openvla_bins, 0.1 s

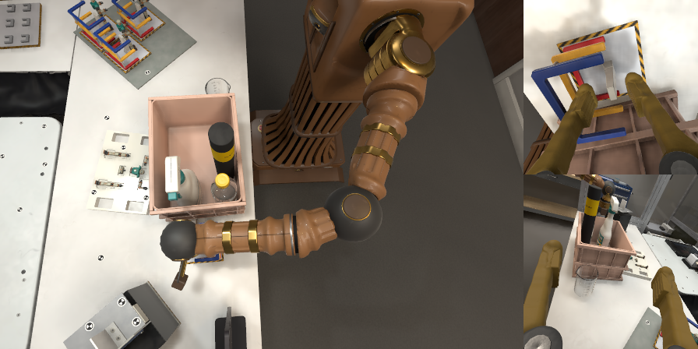R -112 -506 635, -11 98 -16, -99 -12 -10, 100. L -163 171 678, -10 26 96, -99 5 -11, 34. Camera 786, 9 -27 -96

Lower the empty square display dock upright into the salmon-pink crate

128 128 128 128 128 128 255 128 128 128 128 128 128 87
